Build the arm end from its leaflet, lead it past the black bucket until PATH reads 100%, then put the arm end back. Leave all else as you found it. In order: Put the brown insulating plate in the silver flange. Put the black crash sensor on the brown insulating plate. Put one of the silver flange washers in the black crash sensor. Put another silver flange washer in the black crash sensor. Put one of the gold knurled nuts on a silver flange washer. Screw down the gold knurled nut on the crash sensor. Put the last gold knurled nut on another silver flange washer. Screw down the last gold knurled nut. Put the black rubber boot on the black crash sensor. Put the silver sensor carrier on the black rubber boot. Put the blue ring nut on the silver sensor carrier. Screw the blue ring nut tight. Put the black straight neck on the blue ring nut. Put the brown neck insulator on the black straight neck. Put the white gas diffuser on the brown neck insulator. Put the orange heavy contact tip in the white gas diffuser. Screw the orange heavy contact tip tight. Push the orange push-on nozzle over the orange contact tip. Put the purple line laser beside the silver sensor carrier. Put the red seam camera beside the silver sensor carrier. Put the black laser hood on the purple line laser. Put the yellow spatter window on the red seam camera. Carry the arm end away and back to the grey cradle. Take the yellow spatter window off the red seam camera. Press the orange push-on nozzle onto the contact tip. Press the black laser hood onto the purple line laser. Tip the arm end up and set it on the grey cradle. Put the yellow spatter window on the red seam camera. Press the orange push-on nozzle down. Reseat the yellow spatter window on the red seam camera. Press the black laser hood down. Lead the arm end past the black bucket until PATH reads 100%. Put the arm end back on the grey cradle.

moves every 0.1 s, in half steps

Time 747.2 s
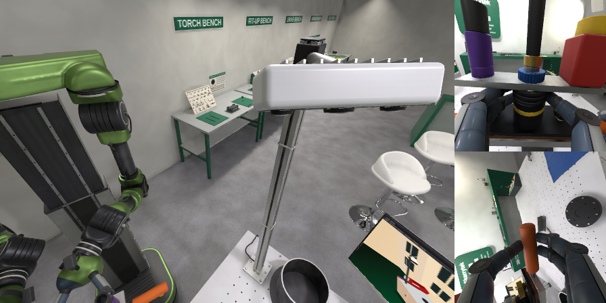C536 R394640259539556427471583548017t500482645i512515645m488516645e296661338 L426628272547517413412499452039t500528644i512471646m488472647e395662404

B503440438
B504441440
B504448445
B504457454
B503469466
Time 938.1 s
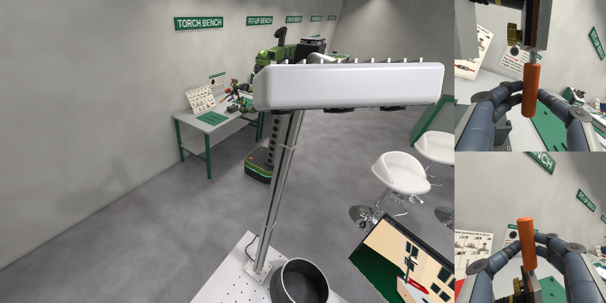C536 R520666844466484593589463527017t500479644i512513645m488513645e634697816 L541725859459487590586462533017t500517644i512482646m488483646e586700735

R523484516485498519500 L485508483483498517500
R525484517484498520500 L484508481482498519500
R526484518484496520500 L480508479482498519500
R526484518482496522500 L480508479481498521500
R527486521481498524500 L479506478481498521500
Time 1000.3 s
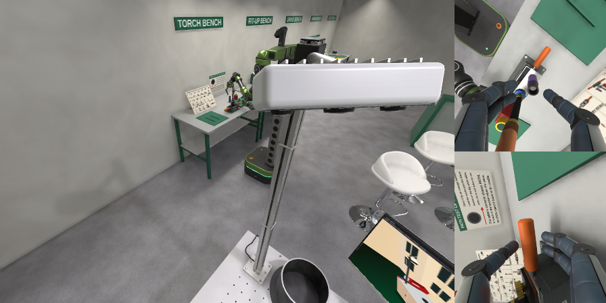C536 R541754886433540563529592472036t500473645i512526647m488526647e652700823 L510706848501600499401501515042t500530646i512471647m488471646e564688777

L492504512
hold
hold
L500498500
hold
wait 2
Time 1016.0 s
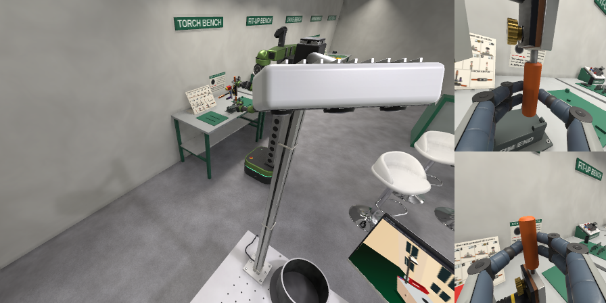C536 R524664848466495594594488533017t500482644i512516646m488516645e638698817 L531728855460495591591488539016t500518644i512484646m488484645e587700734

R480502476523502477500 L530488523523504477500
R480502479522502479500 L530488521522502479500
R482504480522502479500i500476489m500476489 L528486519520502478500
R484504481521502480500 L528486519519502479500
R485504483518502481500 L526484518518502481500
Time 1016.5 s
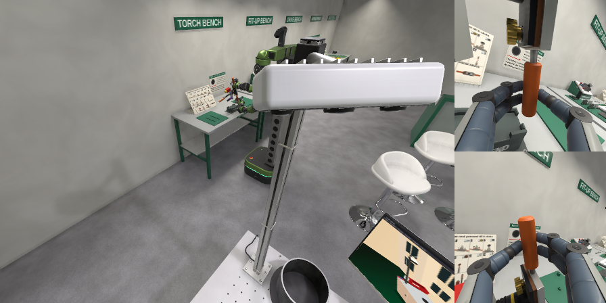C536 R519665844465487593591470529017t500481644i512515645m488516645e634697816 L536726859460489591589469535016t500517644i512484646m488484645e585700737

R486504485517504483500 L526484515517502483500
R486504485516502484500 L524486514516502484500
R492502490512502489500 L518488510512502489500
hold
L507494500504500498500
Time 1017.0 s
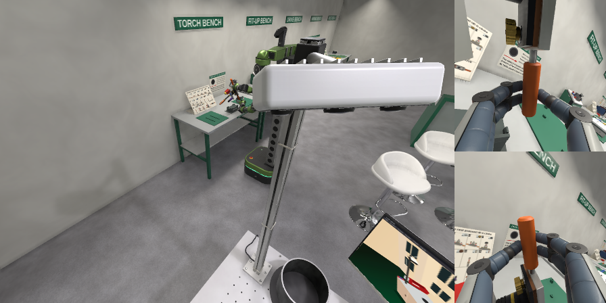C536 R516667841465482592587458525017t500481644i512515645m488515645e631696815 L539724862460484590585457530016t500517643i512483646m488484646e584700740

R504492501 L506496499501500498500
Lt500473486i500524488
hold
hold
B496501501
B485503505
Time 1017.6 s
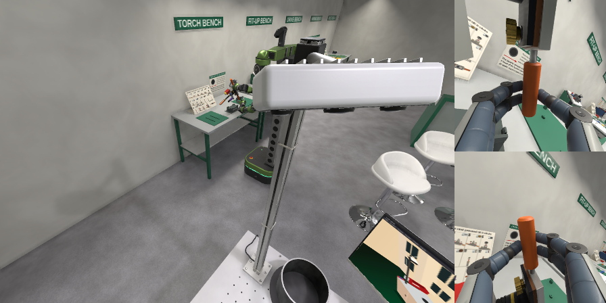C536 R516667841464482592587457525017t500481644i512515645m488515645e632696814 L539724862460484590585456530016t500517643i512484646m488484646e584700740

B469507510
Rt500529486i500479490m500478490 B454510514
L511490484 B446511516
L510492485 B446511516
B453510514
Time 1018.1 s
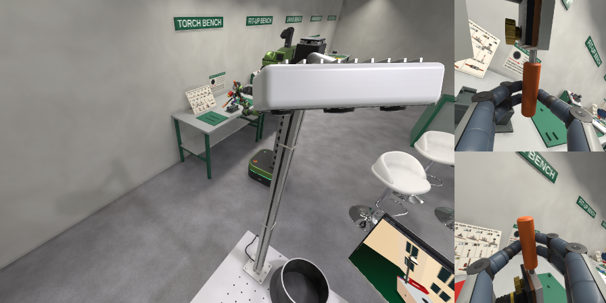C536 R528666816460481590586457529017t500480645i512514645m488514645e644696797 L550723839456483588584457534016t500516643i512483646m488483646e600700719

B466507510
Lt500474487i500525488m500523488 B483504506
B496504506
B501511514
B501520527
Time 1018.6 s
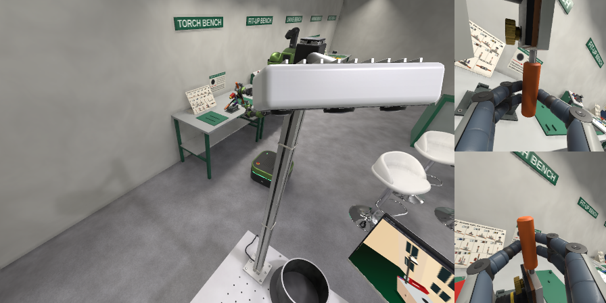C536 R530667806457482589585457532017t500480645i512514645m488514645e647696788 L551724829453484587582457537016t500516643i512483646m488483646e605700710

B499531541
B497539553
B495547562
B495553570
B495557575
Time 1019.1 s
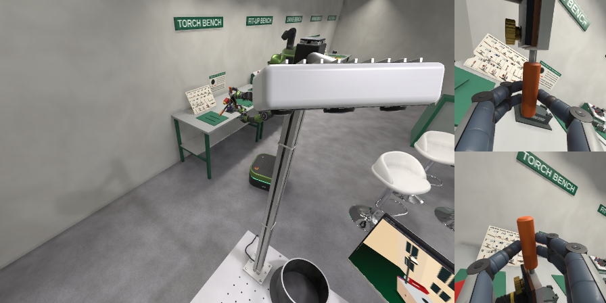C536 R510667762441482579577457548017t500480645i512514645m488514645e628696767 L526724788437483576574456552016t500516643i512483646m488483646e602700683

B495559580
Rt500530485m500480491 B495561581
B495561581
B495559578
B495555574
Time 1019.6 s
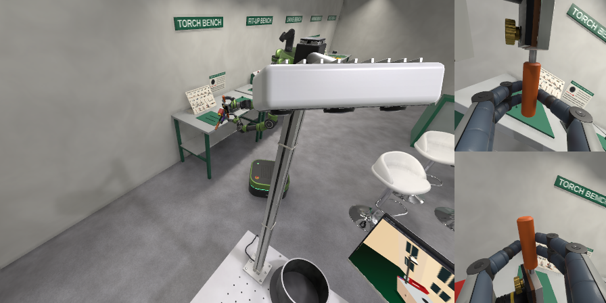C536 R495667692421482559561457567017t500480645i512514645m488514645e608696731 L504724722418484555556456570016t500516643i512483646m488483646e607700642

Lt500475488m500524488 B495550567
B496543558
B498535547
B499526536
B499516523
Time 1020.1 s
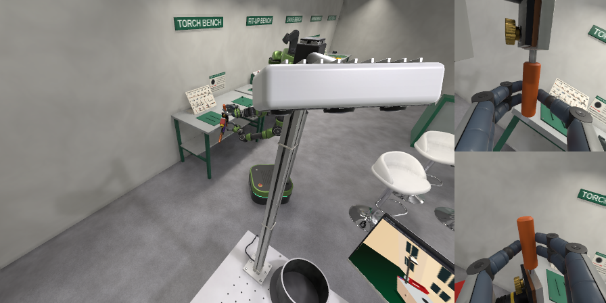C536 R498667644412482543546457577017t500480645i512514645m488514645e601696704 L501724675409483539542456580016t500516643i512483646m488483645e616700617

B501507511
B509502508
B520501515
B528502522
B526502521
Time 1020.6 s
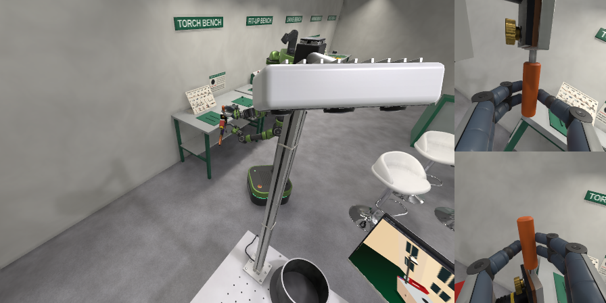C536 R494667636409481538542458580017t500480645i512514645m488514645e592696699 L495724666407483534537457582016t500516643i512483646m488483645e613700613

B515501512
hold
Rt500531484i500481491 B500500501
Lt500475489i500526487 B501500501
B503500503
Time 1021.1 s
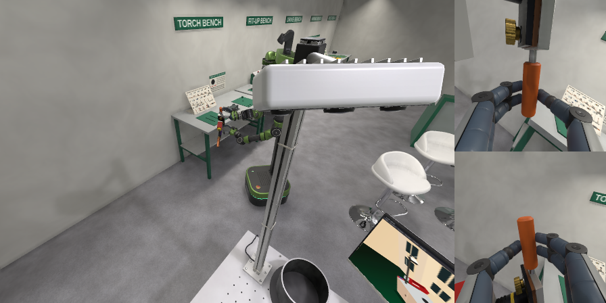C536 R492666631409481536541458581017t500480644i512514645m488515645e588696698 L492723662407483532536457583016t500517643i512483646m488484645e611700612

B505500504
B506500505
B507501505
B508501506
B509501507
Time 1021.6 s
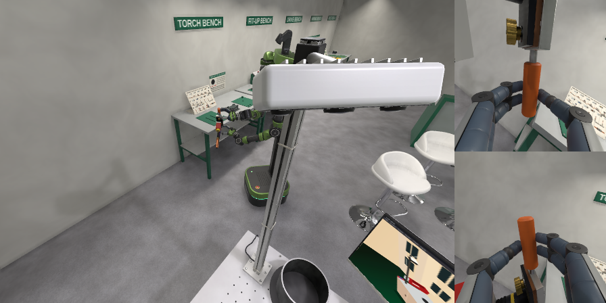C536 R487667627408482534539457582017t500481644i512515645m488515645e584696696 L487724658406484530534456583016t500517644i512484646m488484645e608700611

B509500507
B509500507
B510500508
B511501509
B511501509
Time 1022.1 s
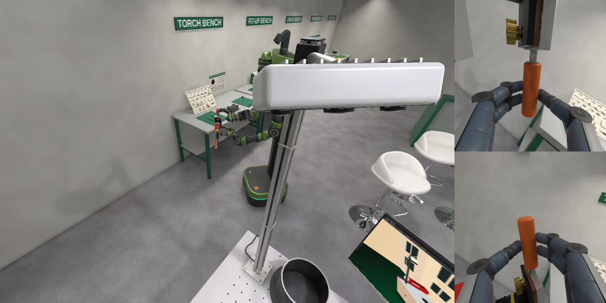C536 R484667623407482532537458583017t500481644i512515645m488515645e578696694 L483724654405484527532456584016t500517644i512484646m488484645e605700610

B511501509
B511501509
B511501510
B511501509
B511501509
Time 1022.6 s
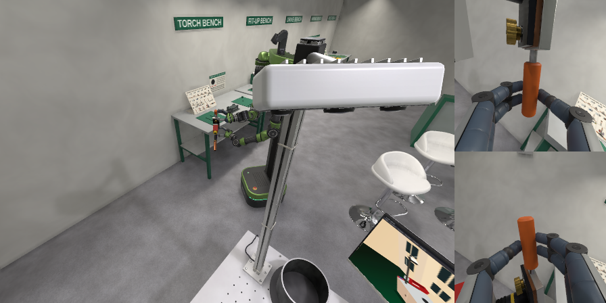C536 R480667617406482529534458584017t500481644i512515645m488515645e572696691 L478724648404484524529456585016t500517644i512484646m488484645e602700608

B511501509
B511500509
B510500508
B509500507
B508501507
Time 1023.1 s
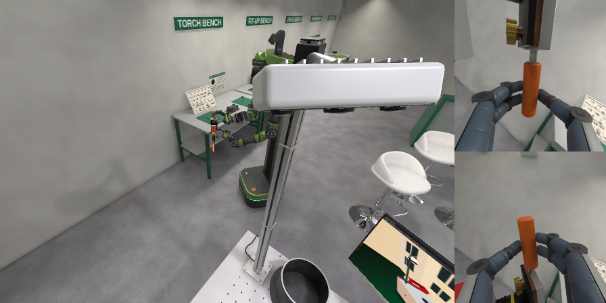C536 R476667612405482526531457585017t500481644i512515645m488515645e566696688 L473724642404484521526456586016t500517644i512484646m488484645e598700606

B508501506
B507501506
B506500505
B505500504
B504500503
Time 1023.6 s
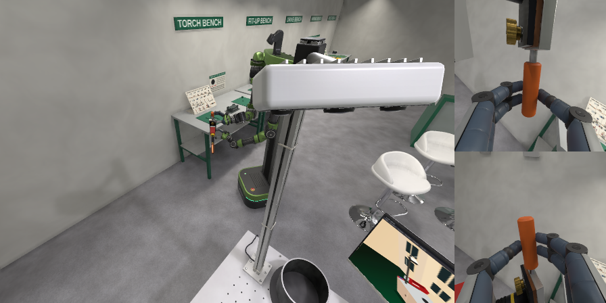C536 R474667608405482524530457585017t500481644i512515645m488515645e562696687 L471724638403484519525456587016t500517644i512484646m488484645e596700605

B503500502
hold
hold
B501500501
hold
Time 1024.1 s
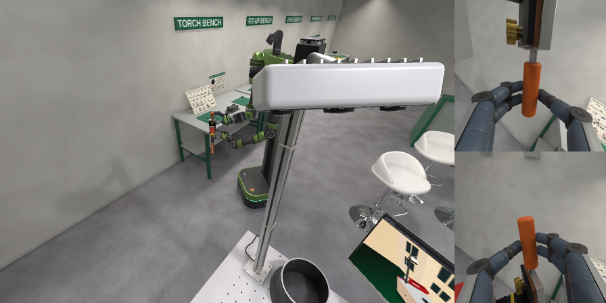C536 R474667607405481524529458586017t500481644i512515645m488515645e562696686 L470724638403484519524457587016t500517644i512484646m488484645e596700604

hold
B501500501
B502500502
B502500502
B502501502
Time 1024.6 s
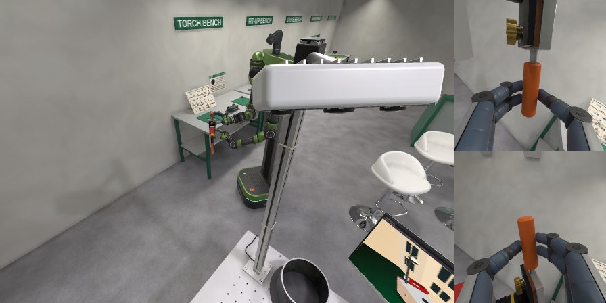C536 R473667606404482523529458586017t500481644i512515645m488515645e561696686 L469724637403484518524456587016t500517644i512484646m488484645e595700604

B503501502
B504500502
B504500503
B504500503
B504500503
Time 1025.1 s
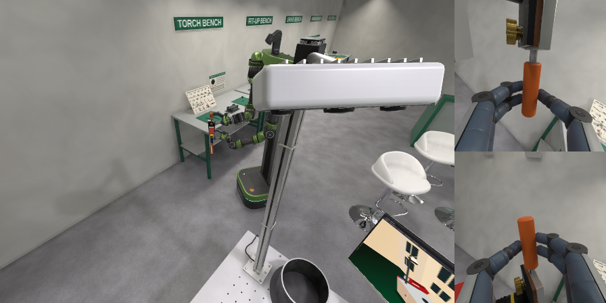C536 R472667604404482522528458586017t500481644i512515645m488515645e559696685 L468724635403484518523456587016t500517644i512484646m488484645e594700603

B504500503
B504501504
B505501504
B505500504
B505500505
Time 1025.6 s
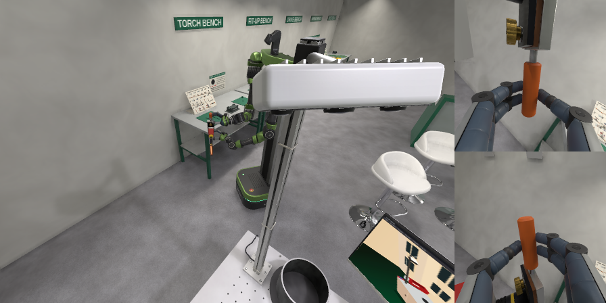C536 R471667602404481521527457586017t500481644i512515645m488515645e556696683 L466724632403484516522456587016t500517644i512484646m488484645e593700602

B505500505
B506500505
B506500504
B506501504
B506501505
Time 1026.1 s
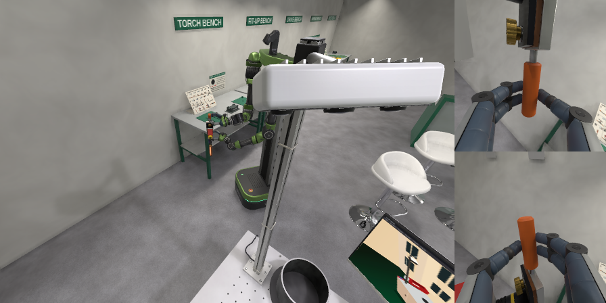C536 R469667599404482519526458587017t500481644i512515645m488515645e553696682 L464724629402484515521457588016t500517644i512484646m488484645e591700601

B506500505
B506500505
B506500504
B506500505
B505500505
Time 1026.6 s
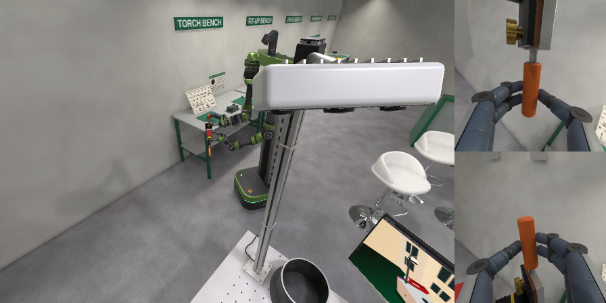C536 R467667596403482518524458587017t500481644i512515645m488515645e550696680 L461724626402484513519456588016t500517644i512484646m488484645e589700600

B505501505
B505501504
B506500504
B505500504
B505500504
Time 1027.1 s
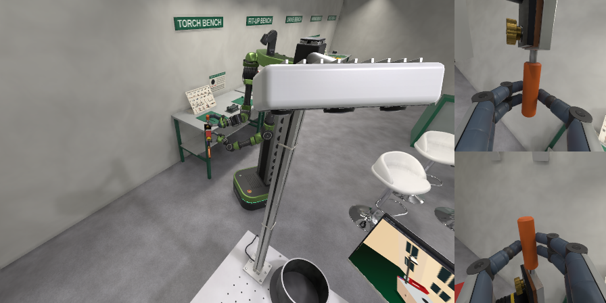C536 R466667593403481516523457588017t500481644i512515645m488515645e547696678 L460724623402484512518456588016t500517644i512484646m488484645e587700599

B504501504
B505500504
B504500503
B504500503
Rt500531484i500481492 B503501503
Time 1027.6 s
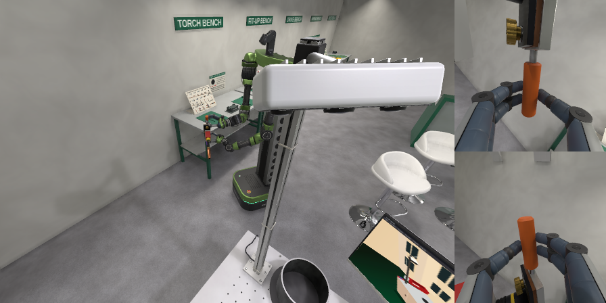C536 R465667590403482515522457588017t500481644i512515645m488515645e545696677 L458724620402484510517456588016t500517644i512484646m488484645e586700598

B503500503
B503500502
B503500502
hold
B502500501
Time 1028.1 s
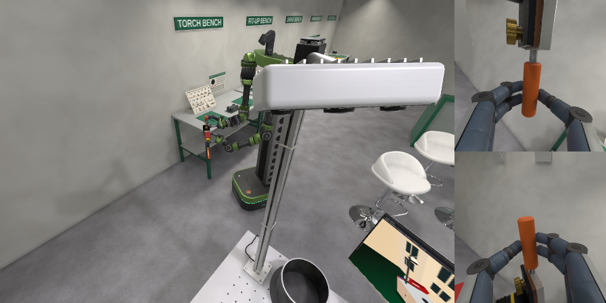C536 R464667589403482514521457588017t500481644i512515645m488515645e544696676 L457724619402484510516456589016t500517644i512484646m488484645e585700598

B502500501
hold
hold
B501500502
B510501508
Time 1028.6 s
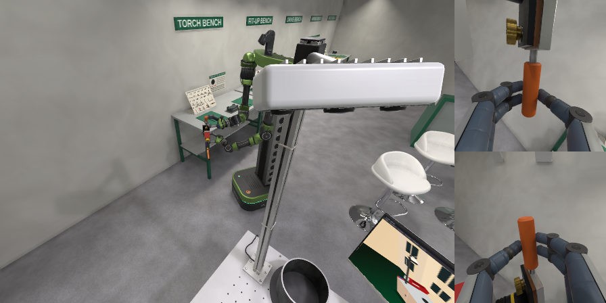C536 R463667588403481514521457588017t500481644i512515645m488515645e543696675 L457724618402484509516456589016t500517644i512484646m488484645e585700597

Lt500475489i500526486m500524488 B523502518
B533503527
B534503528
B526502521
hold
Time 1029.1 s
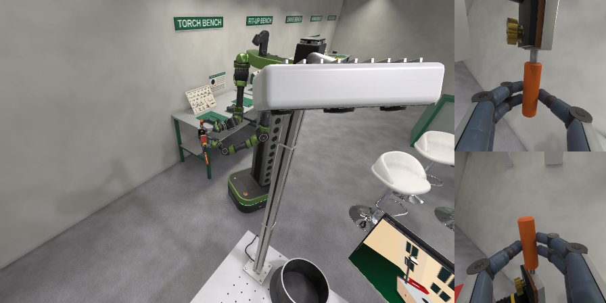C536 R455668571402482506514457589017t500481644i512515646m488515646e529696666 L446725601401484502508456589016t500518644i512484645m488484645e577700591

hold
B499500500
R514488512499500502500 B501500502
B504500504
R485502494 B506500504
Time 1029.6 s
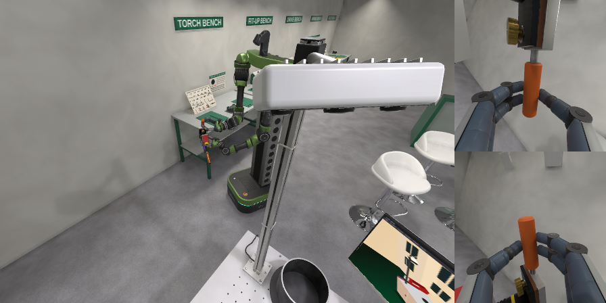C536 R458666572402481505513458590017t500481644i512516646m488516646e528696665 L448724601401483501508457590016t500518644i512485645m488485644e577700591

Lt500473488i500524488m500522490 B507500505
B508500505
B508501506
B508501507
B508501508
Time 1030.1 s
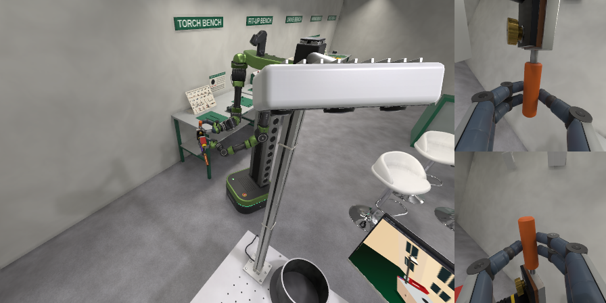C536 R455667567402481504511457590017t500481644i512516646m488516646e525696662 L445724596401484499506457590016t500518644i512485645m488485645e575700589

B510500508
B511501508
B511501509
B511501509
B511500509
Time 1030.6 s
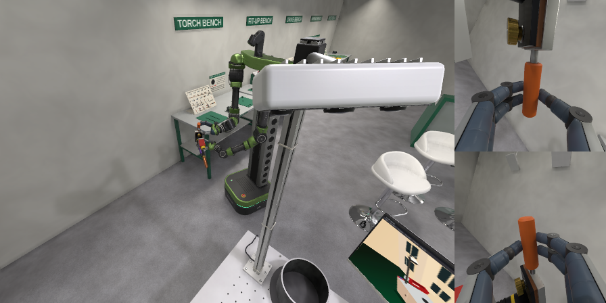C536 R452667560402482501509457590017t500481644i512516646m488516646e520696658 L441724589401484496503456590016t500518644i512485645m488485645e572700586

Ri500479491m500478490 B511500509
B511501510
B512501509
B511501509
B511500509
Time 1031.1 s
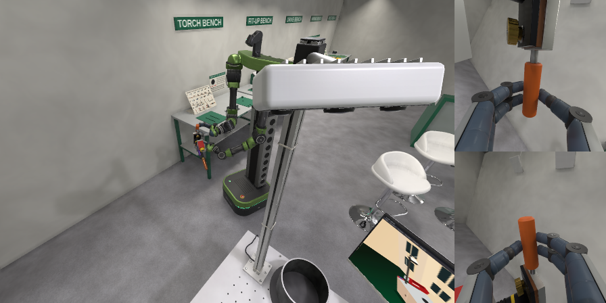C536 R451667554402482497506457590017t500481644i512515646m488516646e514696653 L439724582402484493501456590016t500518644i512485645m488485645e569700583

B510501509
B510501508
B509501507
B508500506
B507500506
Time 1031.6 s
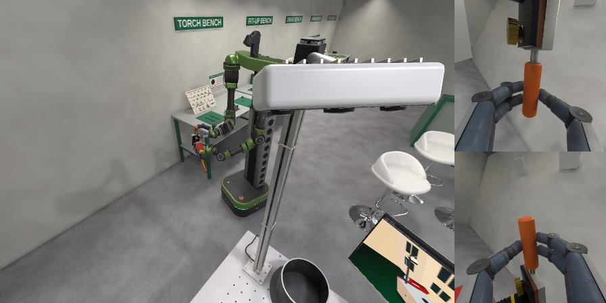C536 R449667548402481495503457590017t500481644i512515646m488516646e510696649 L437724576402484490498456590016t500518644i512485645m488485645e566700581

B507500506
B506500505
B505500504
B503501503
B503501502
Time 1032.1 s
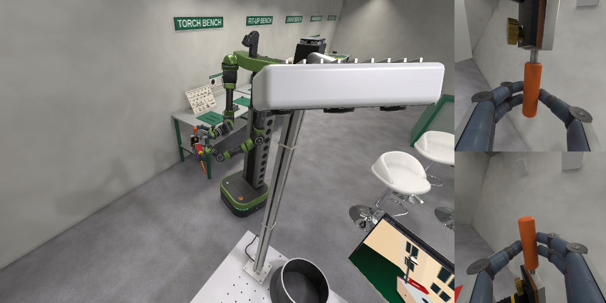C536 R448667544402482493502457590017t500481644i512515646m488516646e508696647 L435724572402484488497456590016t500518644i512485645m488485645e565700579

hold
hold
hold
hold
B501500501
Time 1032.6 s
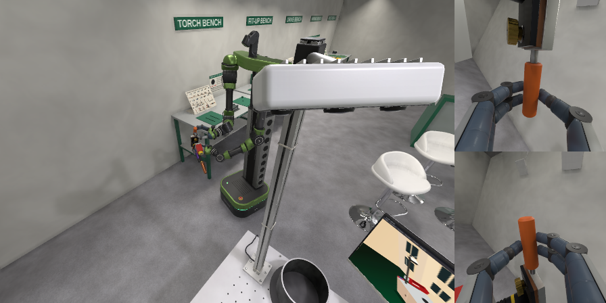C536 R448667544402482493502457590017t500481644i512515646m488516646e507696646 L435724572402484488496456590016t500518644i512485645m488485645e565700579

hold
B502500502
B503500502
B503500502
B503500502
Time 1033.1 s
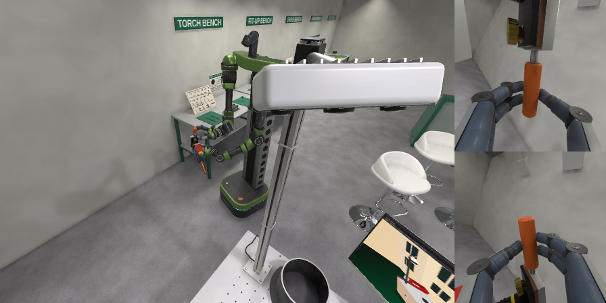C536 R448667543402482492501457590017t500481644i512516646m488516646e506696645 L435724571402484488496456590016t500518644i512485645m488485645e564700578

B503500503
B504500503
B504500503
Lt500473487i500524489 B504500503
B504501504
